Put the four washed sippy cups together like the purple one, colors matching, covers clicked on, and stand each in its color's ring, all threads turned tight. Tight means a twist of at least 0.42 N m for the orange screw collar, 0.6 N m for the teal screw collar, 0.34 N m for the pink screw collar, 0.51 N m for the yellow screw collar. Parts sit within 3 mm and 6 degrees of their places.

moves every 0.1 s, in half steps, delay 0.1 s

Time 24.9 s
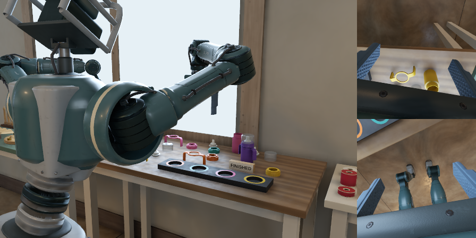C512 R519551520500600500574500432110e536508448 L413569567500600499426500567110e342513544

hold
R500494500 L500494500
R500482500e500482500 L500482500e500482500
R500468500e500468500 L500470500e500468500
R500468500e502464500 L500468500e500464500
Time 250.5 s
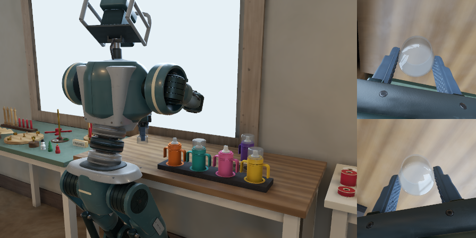C512 R458600629499600501480499598053e523549587 L450609695500600501448501414053e387543654

R581436427 L545472384
R587450421e596462450 L547472382498500498500
R591460416e597462438 L545470382
R591468416e591478426 L545470384498500500500
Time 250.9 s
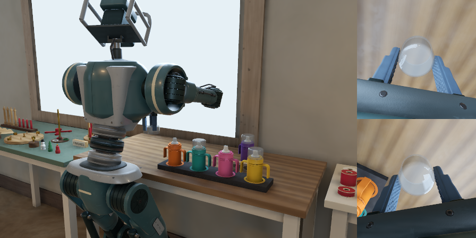C512 R476587613500600501480499598053e544542575 L459603669500600501448501414053e386541654

R591476416e583488415 L547472384
R594480414e582488401 L547472382
R594482414 L545472384498500500500
R594484414 L545472384
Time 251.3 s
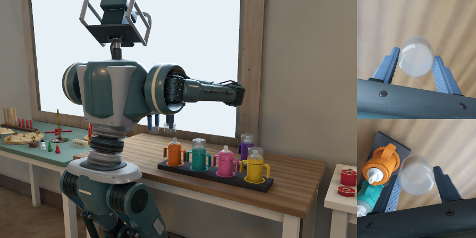C512 R496581594499600501480499598053e562539553 L469596644500600501448501415053e397541655

R594486414 L545470384
R594486414 L545470384
R594486414 L545472384
R595486416 L545472384498500500500
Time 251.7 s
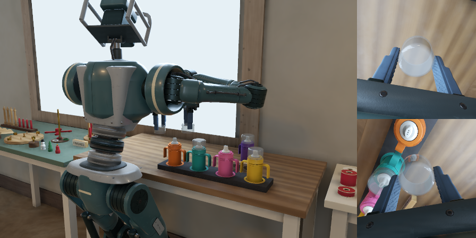C512 R516578575499600501480499598053e571537521 L479589618500600501448501415053e416540653

R597486416 L545470384
R595492418 L543472386
R589506417 L543478388
R581520421 L540484392
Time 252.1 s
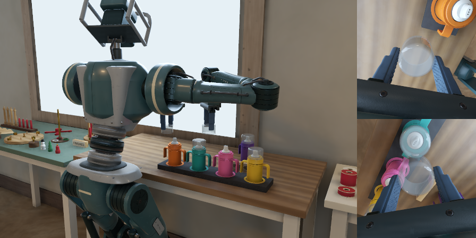C512 R537575556499600500480500598053e564531484 L488583593500600501448500415053e438537643

R556536444 L531502417
R529546471 L520518451
R512532490 L509516478
hold
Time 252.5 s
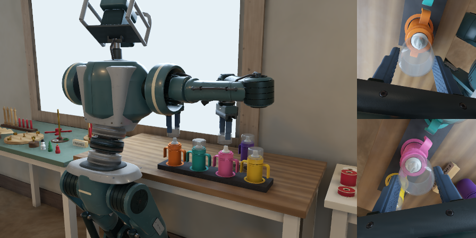C512 R547583545499600500480500598053e556527471 L494584577500600500448500414053e449538636

hold
hold
R500518496 L502520502
R500536492 L502538500500500500490
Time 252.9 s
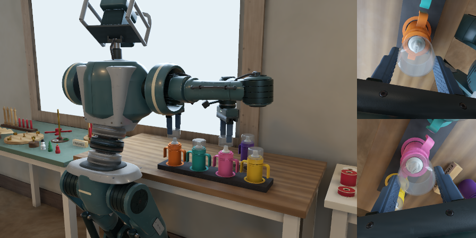C512 R547584545500600500480500598056e556527471 L494584577500600500448500415055e448539636

R500534494 L502534500
R500522500 L500524500
R500516502 L500516500
R500514500 L500516500
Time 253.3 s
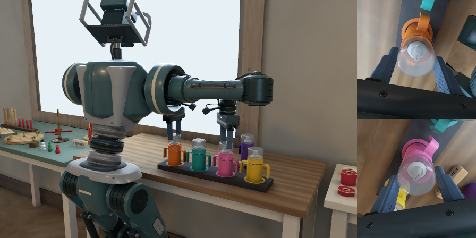C512 R547591544500600500480500598057e556526471 L495591577501600500448500414056e448541636

R500518500 L500524502500500502500
R500526500500500500500 L500528500
R498526500 L498528500
L496526502
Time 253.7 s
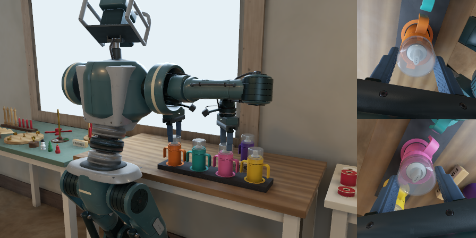C512 R548592544501600500480500598058e556526471 L495592576501600500448501415057e448542635

R498512500 L496518502
R498502500 L496510502
hold
R498502500 L496508502
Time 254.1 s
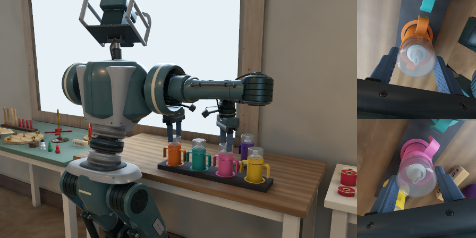C512 R548592544501600500480500598057e556526471 L495592576501600500448501415057e448542636

hold
hold
R500500500500500500500 L500500500500500500500
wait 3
R500500500500500500513 L500500500500500500513
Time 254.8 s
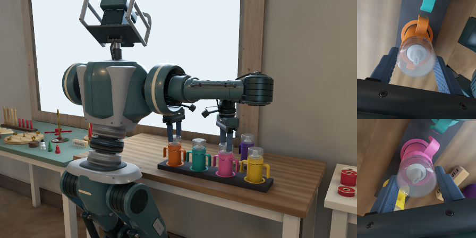C512 R547592544501600500479500598057e556526471 L495592577501600500448500414057e448542636

hold
hold
hold
R500492500 L500494500500500502500
